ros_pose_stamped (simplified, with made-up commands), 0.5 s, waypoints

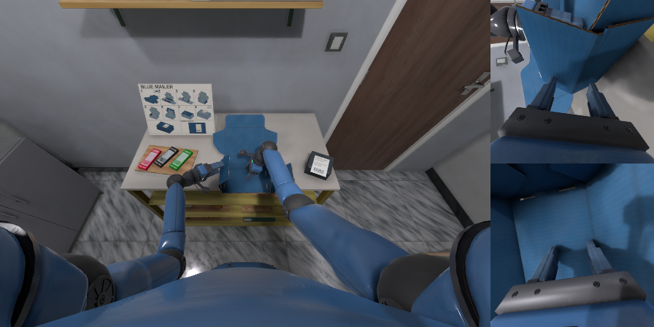R 605 -10 819, 0 43 -90, 100 1 0, 56. L 595 134 889, 60 -70 -38, -1 47 -88, 59. Base. Head 0 55. Camera 99 1 1629, 58 0 -82, 0 -100 0
right_pose: {position: {x: 0.6050, y: -0.0097, z: 0.8195}, orientation: {x: -0.686, y: -0.694, z: -0.154, w: 0.155}}
right_gripper: {position: 0.0558}
left_pose: {position: {x: 0.5947, y: 0.1340, z: 0.8888}, orientation: {x: -0.166, y: 0.814, z: -0.487, w: 0.271}}
left_gripper: {position: 0.0592}
base: {forward: 0.0000, left: 0.0000, turn_left: 0.000}
head: {pan: 0.000, tilt: 0.960}

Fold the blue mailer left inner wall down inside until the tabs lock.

right_pose: {position: {x: 0.6030, y: -0.0107, z: 0.8104}, orientation: {x: -0.684, y: -0.697, z: -0.150, w: 0.155}}
right_gripper: {position: 0.0560}
left_pose: {position: {x: 0.5964, y: 0.1238, z: 0.8843}, orientation: {x: -0.146, y: 0.848, z: -0.425, w: 0.281}}
left_gripper: {position: 0.0562}
base: {forward: -0.0002, left: 0.0000, turn_left: 0.000}
head: {pan: 0.001, tilt: 0.960}
